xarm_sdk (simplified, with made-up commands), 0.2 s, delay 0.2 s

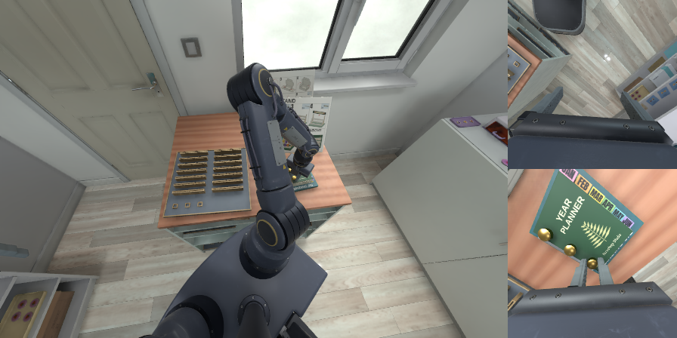R 173 -487 70, 1 0 -100, -99 -13 -1, 20. L 471 358 301, 0 0 -100, 0 100 0, 110. Base. Head -46 56. Camera 22 -51 757, 39 -40 -83, -72 -69 0
right.set_servo_cartesian([173.1, -486.9, 70.5, -179.6, 0.1, -82.3])
right.set_gripper_position(153)
left.set_servo_cartesian([471.0, 357.8, 300.7, 180.0, -0.1, -180.0])
left.set_gripper_position(850)
base.move(0.0, 0.0, 0.0)
head.move(-46.0, 55.9)

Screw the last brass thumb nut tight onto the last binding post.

right.set_servo_cartesian([172.9, -486.7, 69.7, -180.1, -0.2, -81.4])
right.set_gripper_position(230)
left.set_servo_cartesian([471.1, 357.5, 300.8, 180.0, 0.0, -180.0])
base.move(0.2, 0.0, 0.0)
